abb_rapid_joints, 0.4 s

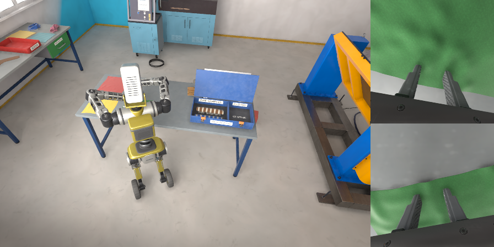R joints 95 18 -110 76 -81 73 85, 512 -82 15, 0 0 -100, -50 -87 0, 40. L joints 98 19 -111 116 -90 70 66, 329 30 15, 0 0 -100, -50 -87 0, 40. Torso joints 332. Base. Camera -1125 105 1386, 63 -27 -73, -37 -93 2
T_ROB_R: MoveAbsJ [94.6,18.5,-109.8,75.8,-80.9,73.3,85.1], vmax, fine, tool0;
T_ROB_R: g_MoveTo 40.0;
T_ROB_L: MoveAbsJ [98.5,19.1,-110.9,116.0,-90.4,70.3,65.7], vmax, fine, tool0;
T_ROB_L: g_MoveTo 40.0;
Set_torso [332.1];
Set_base [0.0,0.0,0.0];

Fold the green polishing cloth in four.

T_ROB_R: MoveAbsJ [94.3,18.4,-109.9,75.7,-81.1,73.0,85.1], vmax, fine, tool0;
T_ROB_L: MoveAbsJ [98.2,19.0,-111.1,115.8,-90.8,70.1,65.8], vmax, fine, tool0;
